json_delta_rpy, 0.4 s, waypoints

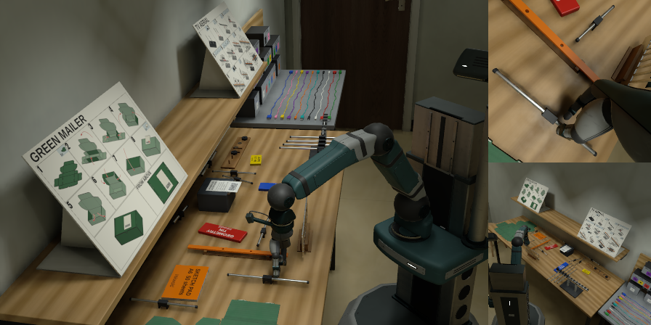R 620 16 31, 43 42 -80, -57 -56 -60, 4, tips 15 33 125, 15 61 126, 7 44 75. Base. Camera 1300 1064 1025, -44 -77 -45, -85 52 -7

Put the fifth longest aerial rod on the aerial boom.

{"arm": {"position": {"x": 6.0, "y": 5.3, "z": -10.4}, "rotation": {"roll": 0.0, "pitch": -0.1, "yaw": 0.2}, "thumb": {"thumb_x": -0.1, "thumb_y": 0.2, "thumb_z": 0.0}, "index": {"index_x": -0.1, "index_y": -0.1, "index_z": 0.0}, "middle": {"middle_x": 0.0, "middle_y": 0.1, "middle_z": 0.0}}}
